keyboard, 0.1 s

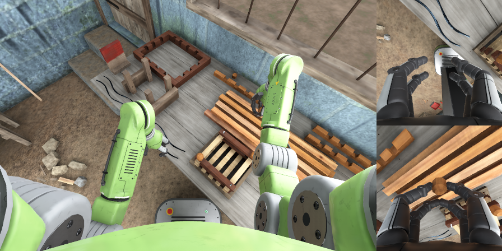R 314 666 429, 0 100 0, 26 0 -97, 21, tips 19 -18 145, 18 19 146, -18 5 142, -18 -5 141. L -135 653 241, 0 100 0, 100 0 -9, 46, tips 19 31 146, 18 -31 147, -18 -31 147, -18 31 146. Base. Head 0 62. Camera 1607, 0 88 47, 100 0 0

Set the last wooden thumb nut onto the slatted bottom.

R> d1 x14 L> x1 B 1 5 -1.1
